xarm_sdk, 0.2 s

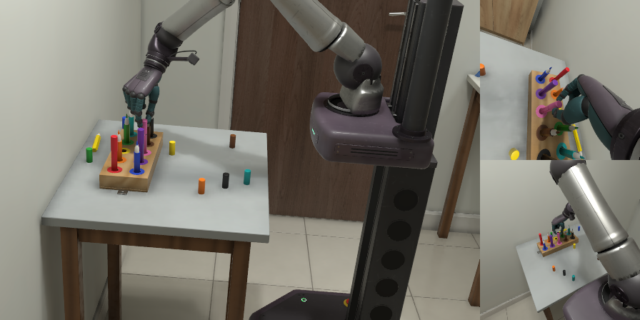R 587 -31 133, 1 3 -100, 50 87 3, 8, tips 15 31 125, 15 62 126, 7 45 63, -10 42 56, -22 42 51. Base. Camera 344 1515 790, -1 -90 -44, -100 -3 8
arm.set_servo_cartesian([587.1, -30.8, 132.6, 178.3, 0.0, 150.1])
arm.set_gripper_position(69)
arm.move_thumb(14.7, 30.8, 124.6)
arm.move_index(15.2, 62.0, 126.0)
arm.move_middle(6.8, 45.1, 63.1)
arm.move_ring(-9.7, 41.8, 56.1)
arm.move_little(-22.1, 41.6, 50.7)
base.move(0.0, 0.0, 0.0)

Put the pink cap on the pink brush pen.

arm.set_servo_cartesian([589.8, -25.7, 150.2, 178.3, 0.0, 150.1])
arm.set_gripper_position(133)
arm.move_thumb(14.7, 26.2, 124.6)
arm.move_index(14.3, 67.0, 125.5)
arm.move_middle(6.8, 43.6, 66.6)
arm.move_ring(-9.8, 40.8, 60.1)
arm.move_little(-22.1, 40.6, 54.2)
base.move(-0.1, 0.0, 0.0)
